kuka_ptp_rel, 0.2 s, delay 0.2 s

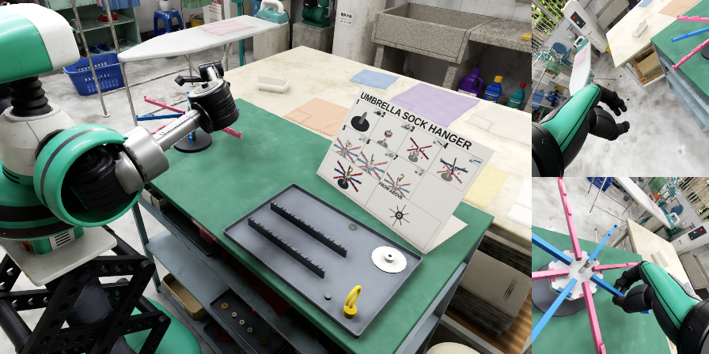R joints 109 9 -107 64 100 -44 6, 623 87 965, 5 -4 -100, 65 76 0, 4, tips 15 37 125, 24 56 125, 6 57 125, -10 43 56, -22 42 51. L joints 126 101 -84 95 91 -87 -6, 396 561 1132, 1 0 -100, -100 0 -1, 18, tips 15 -30 125, 24 -63 125, 6 -63 125, -10 -40 66, -21 -39 60. Torso joints 236. Base. Camera -176 -811 1578, 61 50 -61, 63 -77 0

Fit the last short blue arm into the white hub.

R: GRIP(10.5)
R: SET_thumb({thumb_x -0.2, thumb_y -3.1, thumb_z 0.4})
R: SET_index({index_x 0.0, index_y 1.9, index_z -0.1})
R: SET_middle({middle_x -0.1, middle_y 1.4, middle_z -0.8})
L: GRIP(17.6)
